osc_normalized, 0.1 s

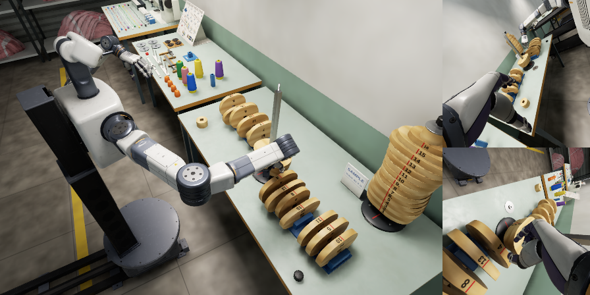R 492 -569 187, 40 -18 -90, -2 98 -20, 15, tips 15 25 124, 15 69 126, 7 43 74, -10 41 66, -22 39 59. L 355 251 334, 12 -32 -94, -32 88 -34, 96, tips 15 12 123, 21 -106 124, 4 -106 125, -13 -107 122, -28 -104 102. Base. Camera -110 -998 998, 44 58 -69, 76 -65 -6

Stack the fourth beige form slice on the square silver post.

[0.001, -0.027, -0.012, 0.074, 0.011, -0.074, 0.67, 0.000, 0.000, 0.000, 0.000, 0.000, 0.000, 0.000, 0.000, 0.000, 0.000, 0.000, 0.000, 0.000, 0.000, 0.000, 0.000, 0.000, 0.000, 0.000, 0.000, 0.000, -1.00, 0.000, 0.000, 0.000, 0.000, 0.000, 0.000, 0.000, 0.000, 0.000, 0.000, 0.000, 0.000, 0.000, 0.000, 0.000, 0.000, 0.000, 0.000]
